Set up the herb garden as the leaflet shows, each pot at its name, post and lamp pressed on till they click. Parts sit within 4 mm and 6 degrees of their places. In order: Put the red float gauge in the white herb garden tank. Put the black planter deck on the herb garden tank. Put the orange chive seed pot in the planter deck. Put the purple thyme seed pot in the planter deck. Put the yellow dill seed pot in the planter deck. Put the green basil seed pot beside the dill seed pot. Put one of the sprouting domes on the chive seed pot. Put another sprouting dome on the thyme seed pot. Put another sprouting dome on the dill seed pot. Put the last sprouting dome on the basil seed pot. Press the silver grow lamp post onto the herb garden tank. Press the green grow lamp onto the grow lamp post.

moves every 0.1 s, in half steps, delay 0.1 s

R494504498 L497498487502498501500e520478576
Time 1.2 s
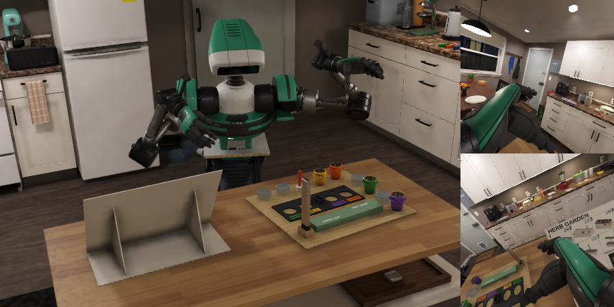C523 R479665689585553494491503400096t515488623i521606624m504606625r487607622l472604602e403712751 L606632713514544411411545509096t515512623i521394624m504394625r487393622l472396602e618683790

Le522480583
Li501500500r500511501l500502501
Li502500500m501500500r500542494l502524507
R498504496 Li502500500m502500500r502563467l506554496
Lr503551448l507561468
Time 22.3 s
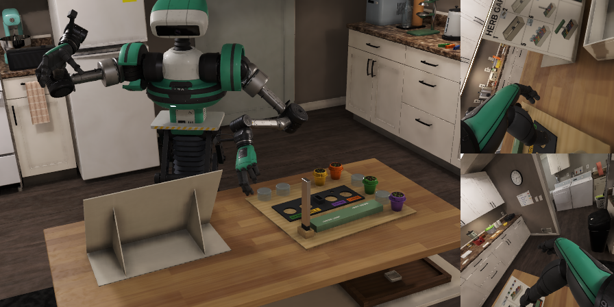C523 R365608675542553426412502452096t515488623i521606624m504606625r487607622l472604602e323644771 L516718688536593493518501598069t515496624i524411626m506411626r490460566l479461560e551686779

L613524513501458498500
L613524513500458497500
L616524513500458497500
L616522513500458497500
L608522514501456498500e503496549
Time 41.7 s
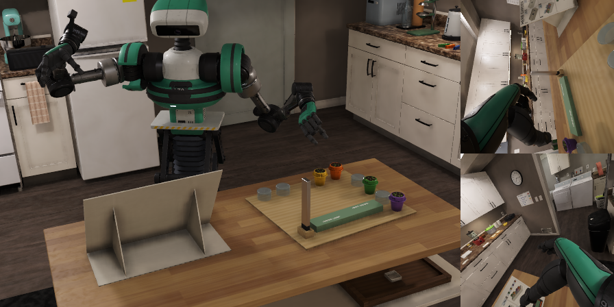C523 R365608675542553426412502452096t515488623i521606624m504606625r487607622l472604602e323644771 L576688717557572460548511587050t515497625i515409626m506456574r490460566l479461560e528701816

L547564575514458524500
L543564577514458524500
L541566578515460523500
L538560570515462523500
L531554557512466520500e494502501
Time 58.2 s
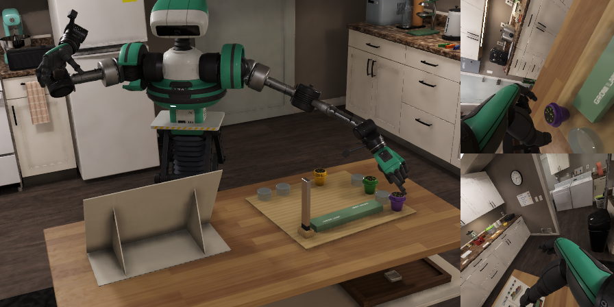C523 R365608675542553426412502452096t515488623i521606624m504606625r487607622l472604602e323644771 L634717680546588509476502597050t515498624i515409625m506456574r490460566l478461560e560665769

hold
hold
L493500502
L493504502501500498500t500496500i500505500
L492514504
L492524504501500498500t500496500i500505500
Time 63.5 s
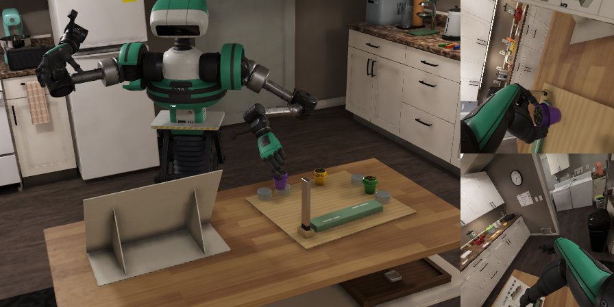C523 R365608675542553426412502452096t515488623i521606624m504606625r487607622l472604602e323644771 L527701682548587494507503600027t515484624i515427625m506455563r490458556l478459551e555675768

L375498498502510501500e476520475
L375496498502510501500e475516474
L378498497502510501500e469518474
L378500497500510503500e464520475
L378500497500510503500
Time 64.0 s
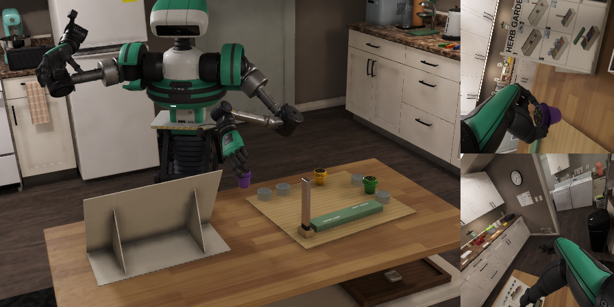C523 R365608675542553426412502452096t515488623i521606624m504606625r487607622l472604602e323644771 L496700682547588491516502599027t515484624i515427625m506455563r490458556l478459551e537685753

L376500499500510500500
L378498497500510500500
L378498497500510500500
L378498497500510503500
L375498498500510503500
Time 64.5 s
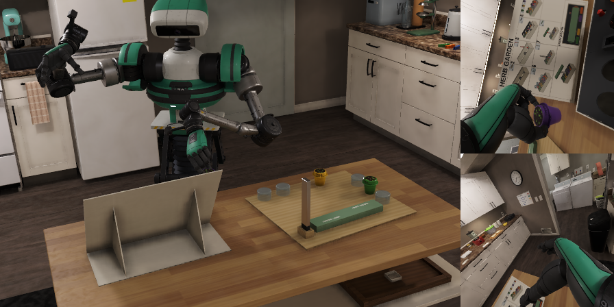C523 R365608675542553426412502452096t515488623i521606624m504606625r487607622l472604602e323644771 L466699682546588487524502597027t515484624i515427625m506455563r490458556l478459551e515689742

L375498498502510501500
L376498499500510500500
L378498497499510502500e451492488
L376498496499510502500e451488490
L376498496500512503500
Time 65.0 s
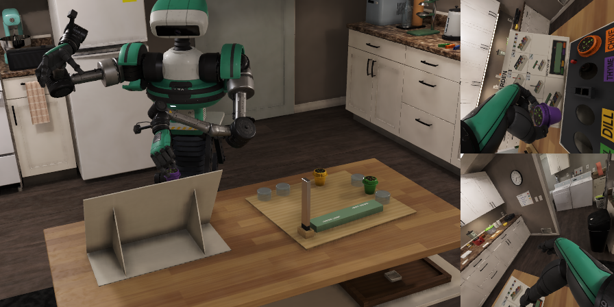C523 R365608675542553426412502452096t515488623i521606624m504606625r487607622l472604602e323644771 L435697682545588483532502595027t515483624i515427625m506455563r490458556l478459551e491685736

L376502499500512503500
L382512498500510503500
L394526496499508502500e472480493
L430546494500506500500e509486486
L467558493e536508494
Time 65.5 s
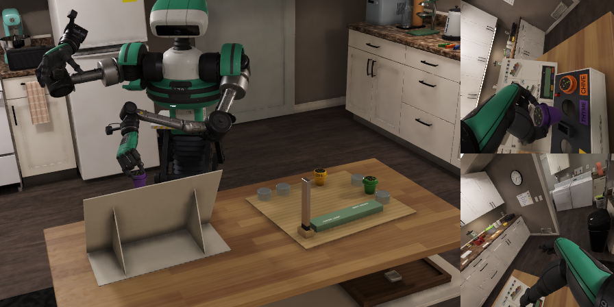C523 R365608676542553426412502452096t515488623i521606624m504606625r487607622l472604602e323644771 L410701683543588480539502592027t515483624i515427625m506455563r490458556l478459551e472678735

L489546494
hold
L497506495
hold
hold
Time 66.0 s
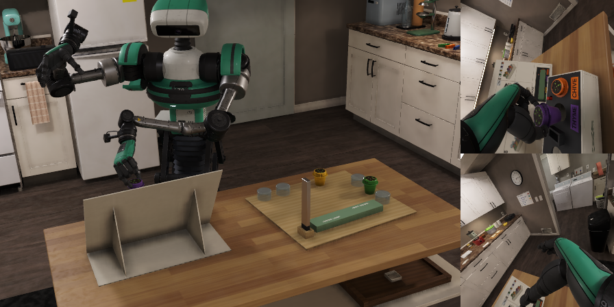C523 R365608675542553426412502452096t515488623i521606624m504606625r487607622l472604602e323644771 L409706683543588480540502592027t515483624i515427625m506455563r490458556l478459551e473679735

hold
hold
L492506491
L490506490
hold
hold
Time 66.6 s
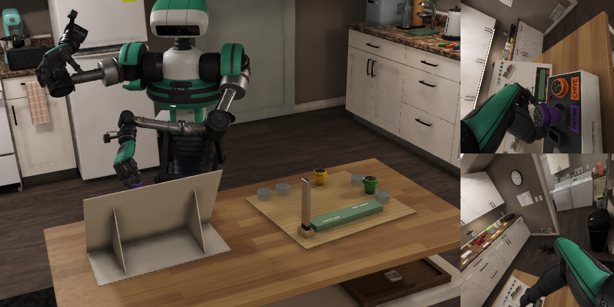C523 R365608675542553426412502452096t515488623i521606624m504606625r487607622l472604602e323644771 L409707682542588480540502592027t515483624i515427625m506455563r490458556l478459551e472679735

Lt502487498r500499500
hold
L494508495
L492522491e545508490
L492536488e547506487
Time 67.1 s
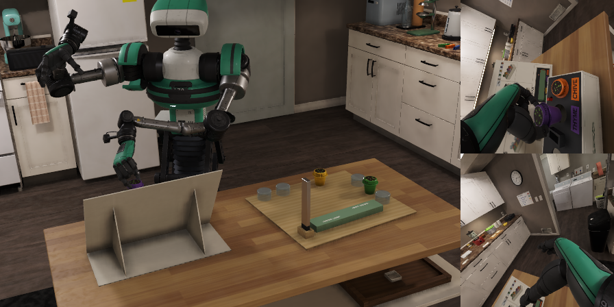C523 R365608675542553426412502452096t515488623i521606624m504606625r487607622l472604602e323644771 L409707682542588480540502592027t516483624i515427625m506455563r490457556l478459551e473679735

L492546488e548512493
L492550494500500500500
L493548496
L493542496
L492530494t500487498
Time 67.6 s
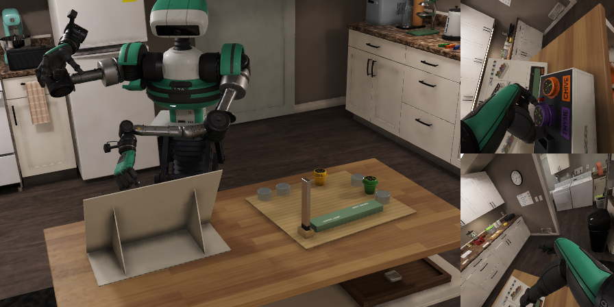C523 R365608675542553426412502452096t515488623i521606624m504606625r487607622l472604602e323644771 L409718681543588480539502592027t516483624i515427625m506455563r490457556l478459551e473680736

L492522494
hold
hold
hold
Lt500491499i501509498
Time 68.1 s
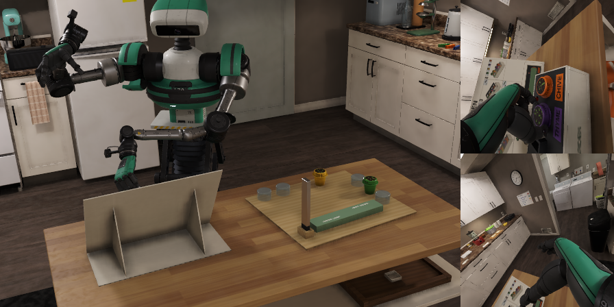C523 R365608675542553426412502452096t515488623i521606624m504606625r487607622l472604602e323644771 L409720681543588480539502592027t515483624i515427625m506455563r490457556l478459551e473681737

L494508495t500497500i500503500
Lt500501500i500499500
L494506495t500501500i500499500
Lt500502500i500498500
Lt500503500i500498500
Lt500506500i500492500m500501502r500501502l500501501
Lt500506500i500491500m500501506r500502503l500501503
L492504494t500503500m500502507r501503505
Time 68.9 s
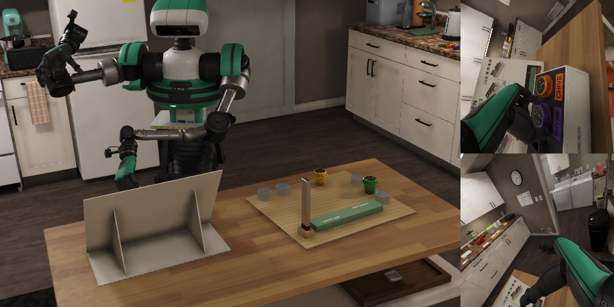C523 R365608675542553426412502452096t515488623i521606624m504606625r487607622l472604602e323644771 L409721681543588480539502592038t515490624i515418626m506456565r490458558l478460552e473681737

Lm500501507r500501506l501501505
L494492495t500503500i500496500m500500505
L498470496t500507500i500493500m500499504r500500504l500500503
L518458497500496500500r500500502l500500502
L552462499500490500500r500500502l500500502
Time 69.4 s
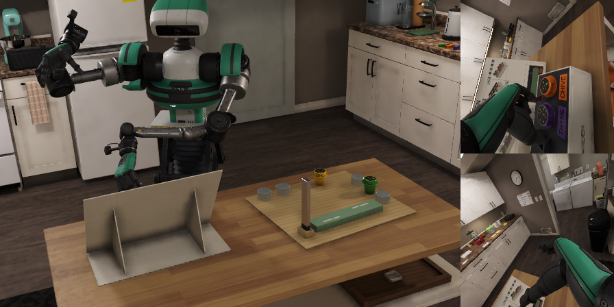C523 R365608675542553426412502452096t515488623i521606624m504606625r487607622l472604602e323644771 L410715681543588480539502592048t514496624i515410626m506457574r490460565l478460558e475680735

L584478502500486500500r500500501e614520488
L603492505502482501500e629524495
L610500505502480501500
L611502507502480501500
L610502508501480498500
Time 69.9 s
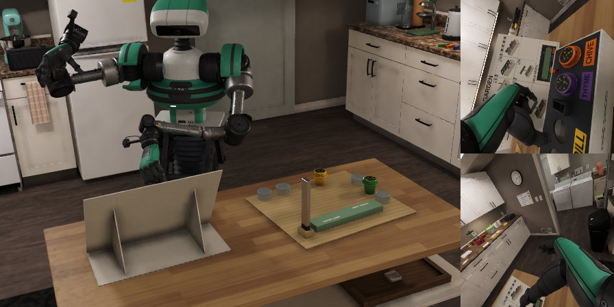C523 R365608675542553426412502452096t515488623i521606624m504606625r487607622l472604602e323644771 L436711684543589486525503597050t514498624i515409626m506456574r490460566l478460559e496684734

L610502508501480498500
L610502508502480501500e628502533
L611502507502480501500
L613502505502480501500
L611502507501480498500
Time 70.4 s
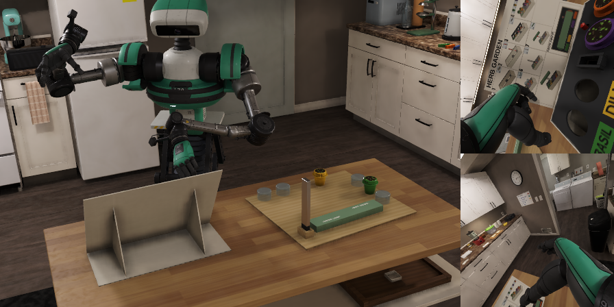C523 R365608675542553426412502452096t515488623i521606624m504606625r487607622l472604602e323644771 L465710687544590493509504600050t514498624i515409626m506456574r490460566l478460559e518685740

L610502508501480498500
L610502508502480501500e624468564
L610504511502480501500e626458571
L609504515502480501500
L607508524502480501500
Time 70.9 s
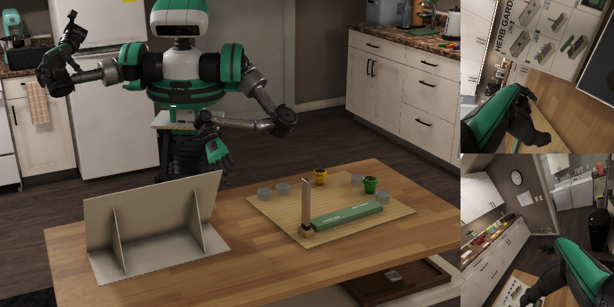C523 R365608675542553426412502452096t515488623i521606624m504606625r487607622l472604602e323644771 L494710691544590500492504600050t514498624i515409626m506456574r490460566l478460559e540680751

L604510534500480500500
L601512542500480500500
L598514545500480500500
L595516545502480501500
L594516547502480501500
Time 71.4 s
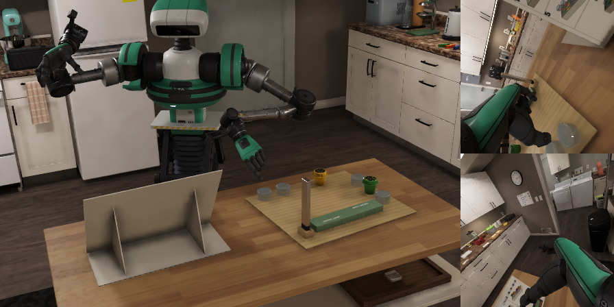C523 R365608675542552426412502452096t515488623i521606624m504606625r487607622l472604602e323644771 L520712703542590507476504597050t514498624i515409626m506456574r490460566l478460559e559665768

L593514548500480500500
L593514548500480500500e539286566
L595514548502480501500e513288560
L600512549502480501500
L600510552503480500500
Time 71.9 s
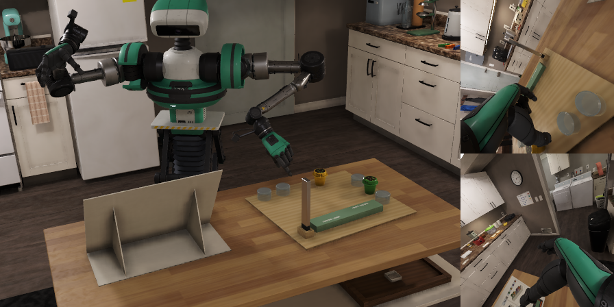C523 R365608675542553426412502452096t515488623i521606624m504606625r487607622l472604602e323644771 L545714716539591513460504592050t514498624i515409626m506456574r490460566l478460559e567629780

L600510552500480500500
L598510548500480500500
L594510547500478500500
L583512540500480500500
L567514532500488500500
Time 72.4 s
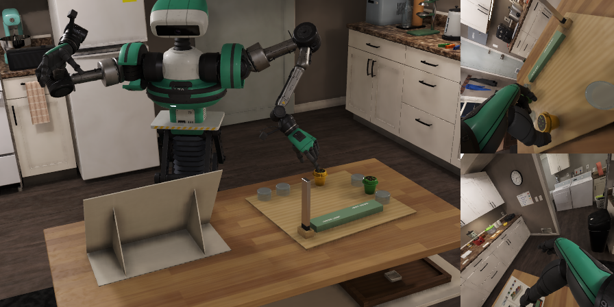C523 R365608675542553426412502452096t515488623i521606624m504606625r487607622l472604602e323644771 L570716730535592520444503583050t514498624i515409626m506456574r490460566l478460559e562608789

L542514519
L516508506501498498500
hold
L495502493
hold
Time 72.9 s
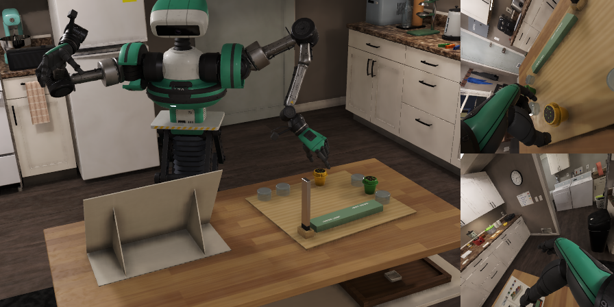C523 R365608675542553426412502452096t515488623i521606624m504606625r487607622l472604602e323644771 L576718734535591521443503582050t514498624i515409626m506456574r490460566l478460559e561606790

hold
hold
L496502492
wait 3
L495514493t500495500i500503500
L495526493
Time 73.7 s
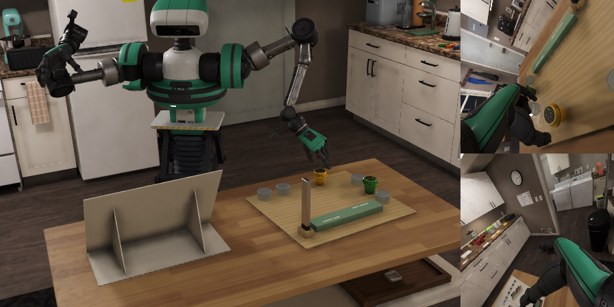C523 R365608675542553426412502452096t515488623i521606624m504606625r487607622l472604602e323644771 L576718733535591521443503582050t514498624i515409626m506456574r490460566l478460559e561607789

L495534493i500504500
L495534493498502499500t500496500i500503500
L494530495t500496500i500504500
L495524496i500504500
L494514495t500496500i500504500
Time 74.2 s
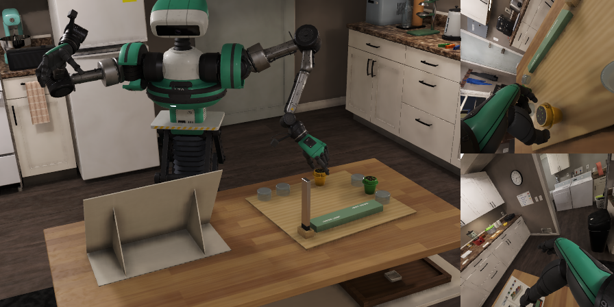C523 R365608675542553426412502452096t515488623i521606624m504606625r487607622l472604602e323644771 L576725733535591521443503582040t515491624i515415626m506456574r490460566l478460559e564614787

Lt500496500i500504500
Li500504500
Lt500497500i500504500
Lt500497500i500505500
L497502495t500496500i500505500
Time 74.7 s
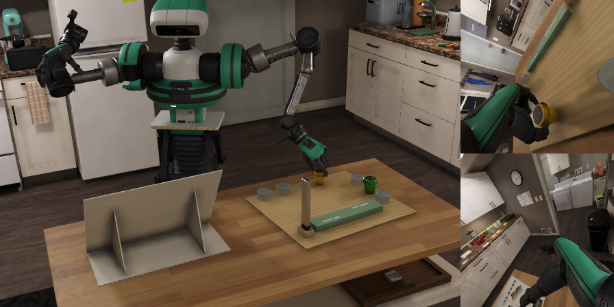C523 R365608675542553426412502452096t515488623i521606624m504606625r487607622l472604602e323644771 L576726733535591520443504582032t514486624i515421626m506456574r490460566l478460559e564614787

Lt500496500i500506500
Lt500496500i500506500
Lt501498500i501504500
Lt501493499i501508499m500500498r500500498l501500499
Lt501488498i501512497m500500497r500500497l501500497
Lt501487498i501513497m500500497
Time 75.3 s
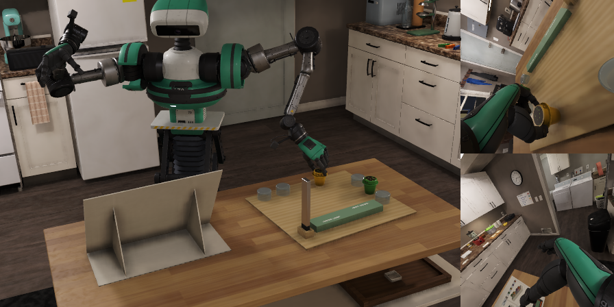C523 R365608675542553426412502452096t515488623i521606624m504606625r487607622l472604602e323644771 L576726733535591520443504582027t515483624i515426626m506456572r490460564l479460558e564614787

Lt501485498i501514497m500500497r500500497
Lm500500497r500500497l500500498
Lm500500497l500499498
L495490493m500500497r500500497l500499498
L495470493
L483452483t501486498m500500497r500499497l500499498
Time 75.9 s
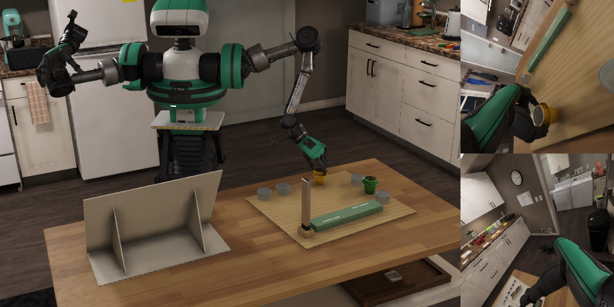C523 R365608675542553426412502452096t515488623i521606624m504606625r487607622l472604602e323644771 L576724733535591520443503582026t515483625i515427625m506456567r490460559l479459554e563612788

L463446464500504500500
L438454443500510500500i502513498m500500497r500499498l500499498
L422466425500516500500
L411478416500518500500e511528478
L407484412500518500500m500499499r499499499l500500499
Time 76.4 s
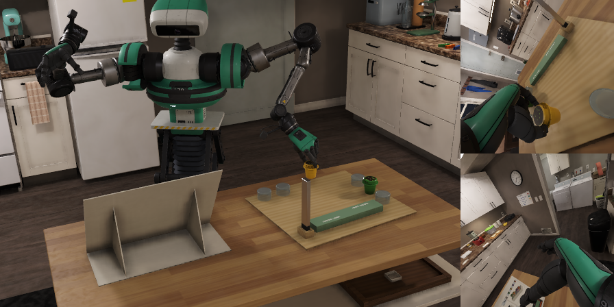C523 R365608676542553426412502452096t515488623i521606624m504606625r487607622l472604602e323644771 L561712720537591517451504587026t515483625i515427626m506456563r490459557l478458551e564614785

L404486412500518500500
L402486411500520500500
L401486410500520500500
L401486410498520499500
L401486413497518500500
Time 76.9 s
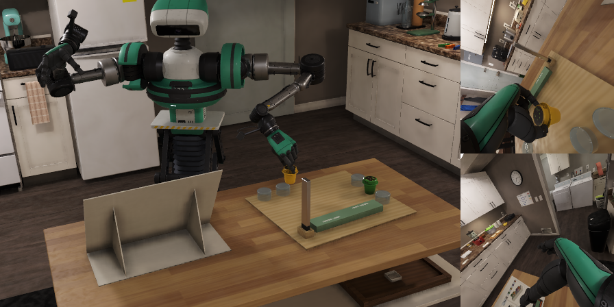C523 R365608676542553426412502452096t515488623i521606624m504606625r487607622l472604602e323644771 L540707700539591512464502593027t515483625i515427626m506455563r490458556l478458551e566648774

L404486412497518500500
L403484417498518499500
L401484426498518499500
L395484442500518500500
L388488462500520500500
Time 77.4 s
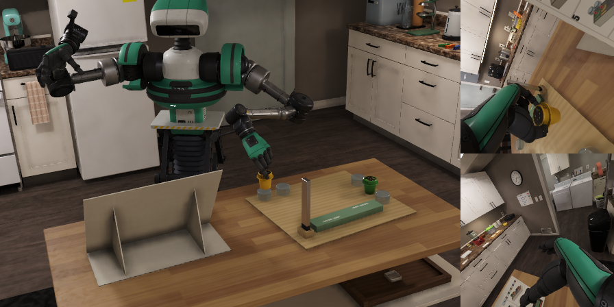C523 R365608675542553426412502452096t515488623i521606624m504606625r487607622l472604602e323644771 L516702682540591506479502598027t515483625i515427626m506455563r490458556l478458551e548674755

L382492486499520502500
L380496504499518502500
L379496514500516500500
L379496514500516500500
L379496514500518503500e472510484
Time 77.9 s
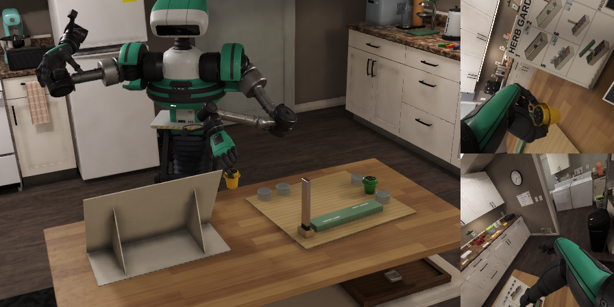C523 R365608675542553426412502452096t515488623i521606624m504606625r487607622l472604602e323644771 L486699683541591499495503600027t515483625i515427626m506455563r490458556l478458551e530681744

L379496514500518503500e470508486
L381498515502516501500e465508486
L379496517502516501500e459506487
L379498517502518501500
L378496516500518500500
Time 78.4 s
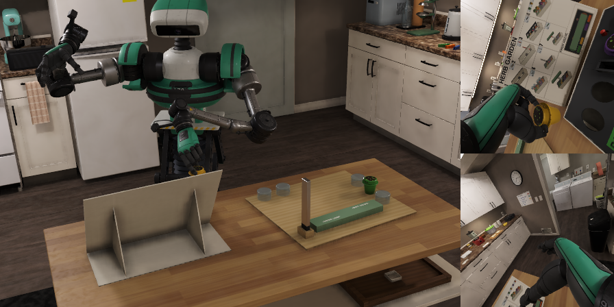C523 R365608675542553426412502452096t515488623i521606624m504606625r487607622l472604602e323644771 L457698687540592494510502599027t515483625i515427626m506455563r490458556l478458551e510682735

L382504514500518500500
L390516513499516502500
L417536509500512503500
L453552503
L484552497
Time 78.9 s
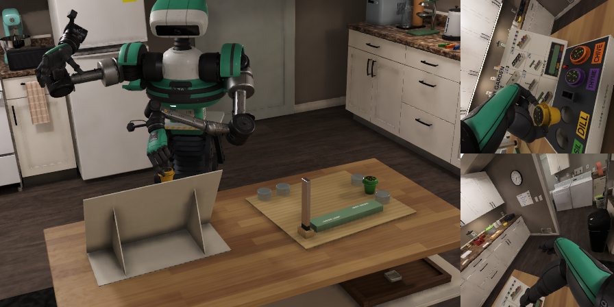C523 R365608675542553426412502452096t515488623i521606624m504606625r487607622l472604602e323644771 L434703691539592489521502598027t515483625i515427626m506455563r490458556l478458551e494684734

L497530495
hold
L495504496
hold
hold
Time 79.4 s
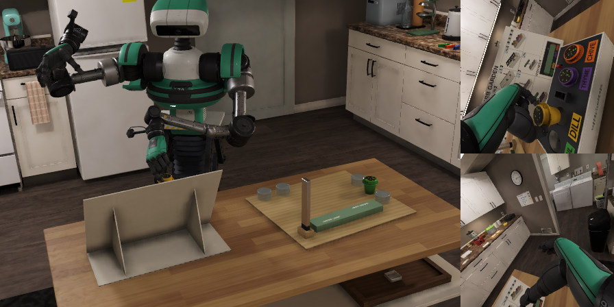C523 R365608675542553426412502452096t515488623i521606624m504606625r487607622l472604602e323644771 L434706691538592489521503598027t515483625i515427626m506455563r490458556l478458551e495685735

hold
L497504497
hold
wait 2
L495520496501500498500
L497536495503500497500
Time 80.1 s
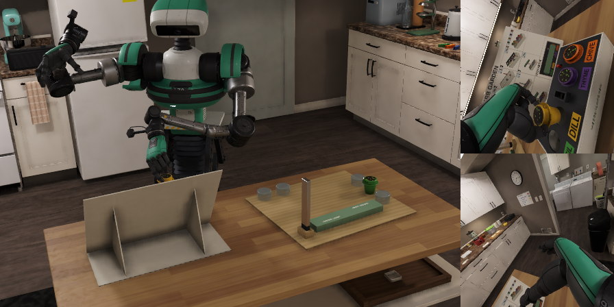C523 R365608675542553426412502452096t515488623i521606624m504606625r487607622l472604602e323644771 L434706691538592489521503598027t515483625i515427626m506455563r490458556l478458551e495685736

L497548495e545512511
L497550495501500498500
L495546496
L495540496
L495530496
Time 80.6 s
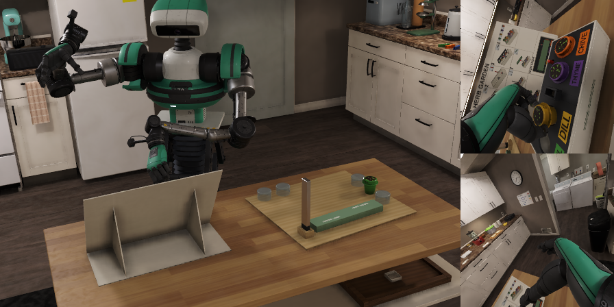C523 R365608675542553426412502452096t515488623i521606624m504606625r487607622l472604602e323644771 L434717691540591490522501598027t515483625i515427626m506455563r490458556l478458551e496688738

L495524496
L495514496
Lt500486497r500499500
hold
hold
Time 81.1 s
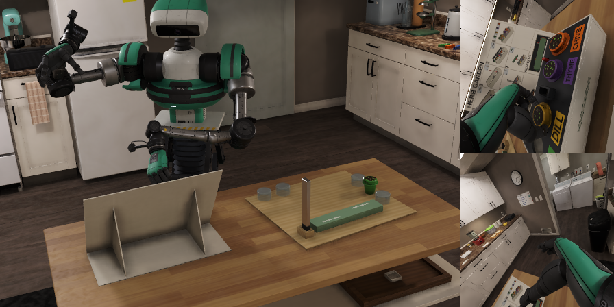C523 R365608675542553426412502452096t515488623i521606624m504606625r487607622l472604602e323644771 L435720691540591490522501598027t514483624i515426626m506455563r490458556l478458551e496689738

L495506496t501493499i501507499
Lt501500500i500501500r500501500
Lt501501500i500499500
Lt500501500i500498500
Lt500502500i500498500
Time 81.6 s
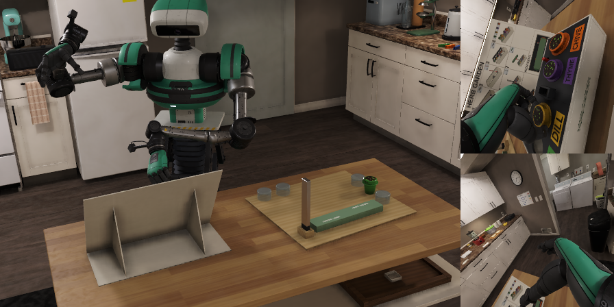C523 R365608675542553426412502452096t515488623i521606624m504606625r487607622l472604602e323644771 L435720691540591490522501598030t515485624i515424626m506455563r490458556l478458551e496689738

Lt500503500i500497500
Lt500507500i500492500m500501504r500500503l500501503
Lt500505500m500502507r500501504
Lm500501509r500503505l501502506
Lr500501506l501500503
L498490496t501504500i500495500m500499504l500499503
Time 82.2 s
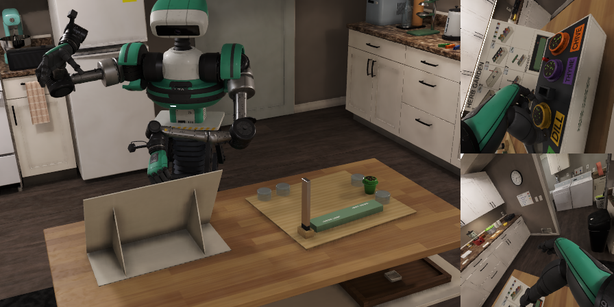C523 R365608675542553426412502452096t515488623i521606624m504606625r487607622l472604602e323644771 L435720691540591490522501598039t515491624i515416626m506457572r490461562l478460556e496689738

L501466496t500507500i500492500r500499503l500500502
L523456498500496500500m500500502r500500502l500500502
L558464502500492500500t500504500
L591480506501488498500l500501501
L607492508501484498500e628498531
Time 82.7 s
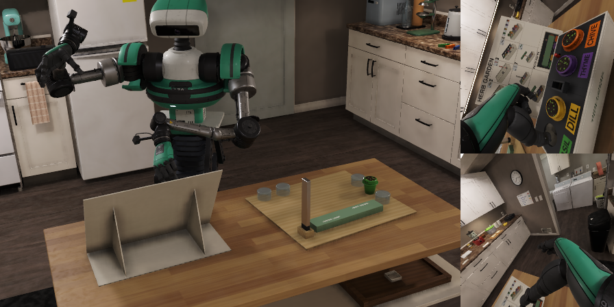C523 R365608675542553426412503452096t515488623i521606624m504606625r487607622l472604602e323644771 L445711692540591491517502598050t515498624i515408626m506457574r490460566l478460558e505688738

L614500509501484498500l501501501e634492539
L614500509501484498500e637486548
L614502509503484497500
L613502508501484498500
L614502509501484498500
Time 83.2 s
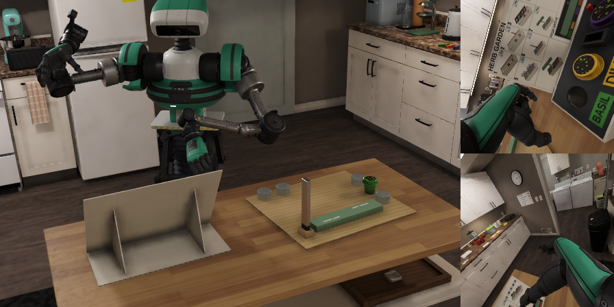C523 R365608675542553426412502452096t515488623i521606624m504606625r487607622l472604602e323644771 L475710695541591497504502600050t515498624i515408626m506457574r490460566l479461559e529685746

L616502508501484498500
L616502508501484498500e627430582
L614502506501482498500e626412586
L613502508501482498500e619394588
L613504508501484498500
